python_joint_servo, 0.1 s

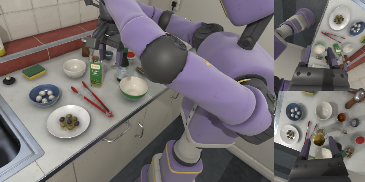R joints 62 67 -44 87 65 -85 -151, 422 -378 294, 42 -13 -90, -30 -95 0, 50. L joints 115 -2 -91 65 -67 98 -52, 349 -69 386, -1 1 -100, 86 -50 -1, 44. Torso joints 549. Camera 334 401 706, -12 -72 -68, -99 4 14
right.servo_j([1.081, 1.176, -0.764, 1.522, 1.128, -1.485, -2.631])
right.gripper.move(0.050)
left.servo_j([2.003, -0.038, -1.589, 1.136, -1.175, 1.716, -0.901])
left.gripper.move(0.044)
torso.move(0.549)

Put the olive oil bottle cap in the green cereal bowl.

right.servo_j([1.169, 1.075, -0.791, 1.365, 1.118, -1.613, -2.684])
left.servo_j([2.003, -0.037, -1.588, 1.138, -1.174, 1.717, -0.900])
